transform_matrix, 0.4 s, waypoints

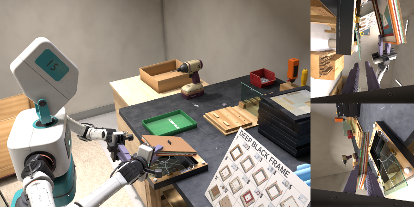R 502 -162 1062, 52 81 -28, -35 -10 -93, 21. L 382 -85 978, 26 -96 0, 22 6 97, 19. Base. Camera 357 -1359 1872, 11 89 -45, 98 -16 -8
right matrix: 0.783 -0.345 0.518 0.502 -0.579 -0.101 0.809 -0.162 -0.227 -0.933 -0.279 1.062; gripper: 0.021
left matrix: 0.938 0.223 0.264 0.382 0.257 0.062 -0.964 -0.085 -0.231 0.973 0.001 0.978; gripper: 0.019
base: 0.000 0.000 0.000

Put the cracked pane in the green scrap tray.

right matrix: 0.784 -0.340 0.519 0.502 -0.578 -0.095 0.811 -0.162 -0.227 -0.936 -0.271 1.063; gripper: 0.000
left matrix: 0.938 0.223 0.265 0.386 0.257 0.064 -0.964 -0.084 -0.232 0.973 0.003 0.977
